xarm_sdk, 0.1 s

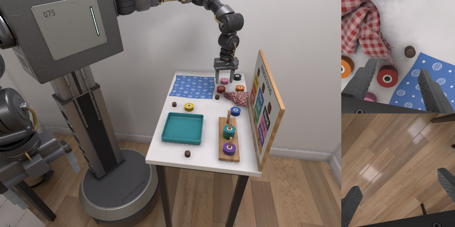R 484 -315 1048, 0 0 -100, 0 100 0, 110. L 423 552 893, 1 0 -100, -72 -69 0, 61. Base. Camera 878 -301 1451, -55 54 -63, 73 68 -6
right.set_servo_cartesian([483.9, -315.3, 1048.0, -180.0, 0.0, 180.0])
right.set_gripper_position(850)
left.set_servo_cartesian([422.9, 551.9, 892.5, -179.7, -0.5, -46.4])
left.set_gripper_position(473)
base.move(0.0, 0.0, 0.0)

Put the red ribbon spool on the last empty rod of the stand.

right.set_servo_cartesian([484.1, -315.5, 1047.9, -180.0, 0.0, 180.0])
left.set_servo_cartesian([396.5, 587.6, 869.8, -179.8, -0.4, -45.3])
base.move(0.2, 0.0, 0.0)
